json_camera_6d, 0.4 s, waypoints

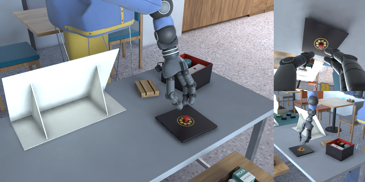R 175 41 1002, 28 94 21, 69 -35 63, 30, tips 0 -27 176, 15 25 178, -15 26 178. Camera 653, 0 -85 -52
{"arm": {"position": [0.175, 0.041, 1.002], "rotation": [-0.666, 0.033, 0.745, 0.692, -0.346, 0.634], "gripper": 0.030, "thumb": [0.000, -0.027, 0.176], "index": [0.015, 0.025, 0.178], "middle": [-0.015, 0.026, 0.178]}}

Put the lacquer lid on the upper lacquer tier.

{"arm": {"position": [0.185, 0.095, 1.022], "rotation": [-0.700, -0.132, 0.702, 0.691, -0.377, 0.617], "gripper": 0.030, "thumb": [0.000, -0.027, 0.176], "index": [0.015, 0.026, 0.178], "middle": [-0.015, 0.026, 0.178]}}
